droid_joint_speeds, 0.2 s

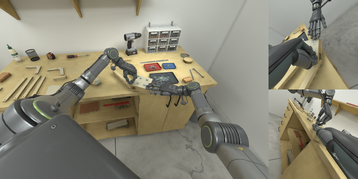R joints 64 -14 23 63 -67 -87, 681 244 911, -3 38 -92, -10 92 39, 27, tips 66 123 89, 30 164 123, 5 172 131, -20 166 123, -47 145 104. L joints 25 48 88 73 -84 -39, 639 469 979, 0 1 -100, -65 76 1, 0, tips 19 -47 148, 28 -64 149, 7 -64 148, -12 -51 67, -26 -49 61. Torso joints 812. Camera 122 53 1545, 58 42 -70, 59 -81 0

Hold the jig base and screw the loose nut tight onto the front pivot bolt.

[0.00, 0.00, 0.01, 0.00, 0.00, 0.00, 0.89, 0.000, 0.000, 0.000, 0.000, 0.000, 0.000, -0.006, -0.003, 0.001, 0.000, 0.000, 0.000, 0.000, 0.000, 0.000, 0.46, -0.17, -0.76, 0.25, -0.89, -1.61, 1.00, 0.000, 0.000, 0.000, 0.000, 0.000, 0.000, 0.000, 0.000, 0.000, 0.000, 0.000, 0.000, 0.000, 0.000, 0.000, 0.000]
